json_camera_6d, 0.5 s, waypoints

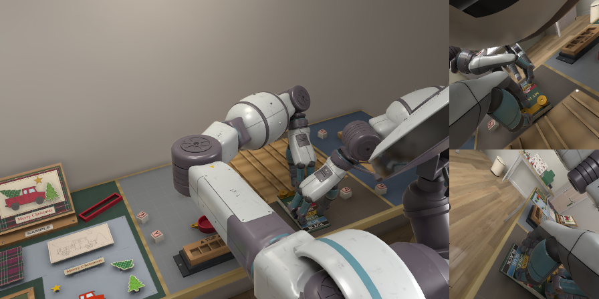R 243 179 1220, -5 73 68, -92 24 -32, 40, tips 21 27 153, 33 88 155, 10 88 154. L 225 107 1308, 5 87 49, -27 -46 84, 18, tips 27 -36 153, 33 -73 153, 9 -76 154. Base. Camera 819, -5 -86 -51
{"right": {"position": [0.243, 0.179, 1.220], "rotation": [0.393, 0.644, -0.657, -0.918, 0.236, -0.319], "gripper": 0.040, "thumb": [0.021, 0.027, 0.153], "index": [0.033, 0.088, 0.155], "middle": [0.010, 0.088, 0.154]}, "left": {"position": [0.225, 0.107, 1.308], "rotation": [-0.961, 0.179, -0.209, -0.270, -0.464, 0.844], "gripper": 0.018, "thumb": [0.027, -0.036, 0.153], "index": [0.033, -0.073, 0.153], "middle": [0.009, -0.076, 0.154]}, "base": [0.000, 0.000, 0.000]}

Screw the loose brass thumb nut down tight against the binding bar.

{"right": {"position": [0.244, 0.185, 1.226], "rotation": [0.393, 0.642, -0.659, -0.919, 0.242, -0.312], "gripper": 0.041, "thumb": [0.023, 0.028, 0.154], "index": [0.034, 0.089, 0.155], "middle": [0.010, 0.088, 0.154]}, "left": {"position": [0.226, 0.107, 1.310], "rotation": [-0.962, 0.176, -0.211, -0.270, -0.463, 0.844], "gripper": 0.034, "thumb": [0.020, -0.029, 0.153], "index": [0.033, -0.084, 0.154], "middle": [0.009, -0.084, 0.154]}, "base": [0.000, 0.000, 0.000]}
